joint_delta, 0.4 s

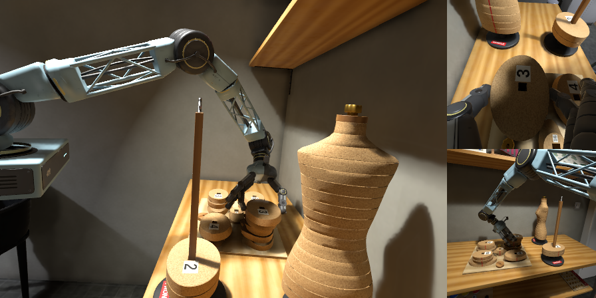R joints 3 63 18 74 -52 84 -121, 783 -78 118, -31 -64 -70, -90 43 1, 110, tips 0 -71 177, 30 115 165, 0 62 179, -30 115 164. Torso joints 528. Camera 329 -734 449, 40 90 -17, 92 -40 7

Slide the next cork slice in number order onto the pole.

R508443504529513520479485t500518501i500488508m500476499r500487508
